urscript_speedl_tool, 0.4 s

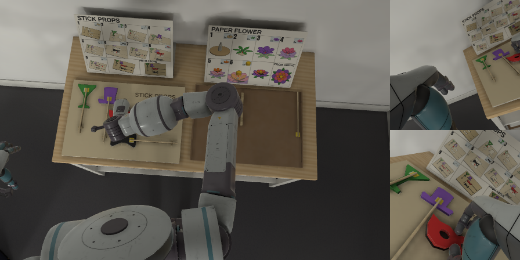R -310 1481 429, 0 100 0, 5 0 100, 12, tips 24 34 134, 26 78 136, 9 56 78. L -657 1232 157, 0 100 0, 13 0 -99, 119, tips 21 14 152, 30 -130 154, 6 -130 154. Base. Camera 1504, 1 97 24, 100 -1 0

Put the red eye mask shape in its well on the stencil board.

speedl(in_tool([0.000, -0.002, 0.018, 0.00, 0.00, 0.00]), a=5) # right
rq_move(255) # right
set_thumb([0.000, 0.000, 0.000]) # right
set_index([0.000, 0.000, 0.000]) # right
set_middle([0.000, 0.000, 0.000]) # right
speedl(in_tool([0.000, 0.000, 0.000, 0.00, 0.00, 0.00]), a=5) # left
rq_move(0) # left
set_thumb([0.000, 0.000, 0.000]) # left
set_index([0.000, 0.000, 0.000]) # left
set_middle([0.000, 0.000, 0.000]) # left
set_base([0.000, 0.000, 0.000])
